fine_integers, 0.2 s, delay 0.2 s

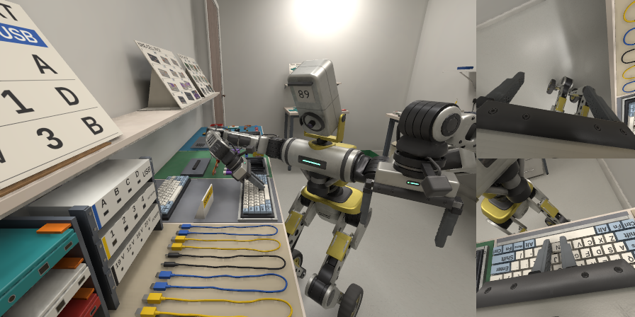R 289 -107 849, -49 52 -70, 73 68 0, 17. L 400 340 954, 0 0 -100, 19 -98 0, 110. Base. Camera 865 384 1239, -64 -68 -35, -72 69 -4
28931,-10651,84875,-9431,-21852,-4035,1699,39989,33992,95365,31224,3069,-48,11000,0,0,0

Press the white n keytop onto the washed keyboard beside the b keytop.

28932,-10647,84604,-9444,-21852,-4038,3199,39995,34011,95339,31225,3069,-49,11000,-3,0,-2
